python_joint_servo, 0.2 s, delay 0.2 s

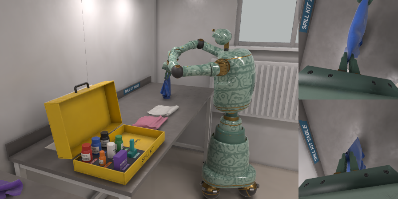R joints 124 8 -113 82 -102 82 -56, 568 -7 197, 29 2 -96, -93 -21 -29, 10. L joints 93 36 -70 106 114 -116 27, 538 139 197, 31 -10 -95, -93 -23 -28, 7. Torso joints 290. Base. Camera -260 2138 667, 41 -86 -30, -90 -43 -1
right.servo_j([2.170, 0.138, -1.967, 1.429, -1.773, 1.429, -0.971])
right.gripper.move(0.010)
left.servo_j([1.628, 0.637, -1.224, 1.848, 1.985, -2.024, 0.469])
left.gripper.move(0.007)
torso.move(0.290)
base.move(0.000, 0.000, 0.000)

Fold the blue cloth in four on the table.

right.servo_j([2.169, 0.145, -1.980, 1.486, -1.878, 1.371, -0.688])
right.gripper.move(0.005)
left.servo_j([1.558, 0.618, -1.158, 1.781, 1.836, -1.981, 0.183])
